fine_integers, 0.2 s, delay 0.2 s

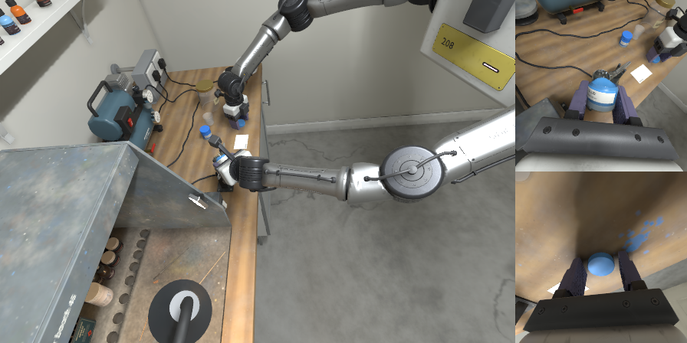R 591 -416 16, 0 0 -100, -78 -62 0, 53. L 706 -120 135, 34 -79 -51, -92 -40 0, 39. Base. Camera 707 407 731, -11 -61 -79, -94 33 -12
59105,-41557,1565,-28289,13657,31,5278,70565,-11966,13534,19578,-12883,11107,3911,0,0,0

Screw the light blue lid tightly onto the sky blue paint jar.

59104,-41548,1384,-28288,13651,13,1278,70541,-11835,13553,21075,-13845,9371,2967,-5,-20,-1
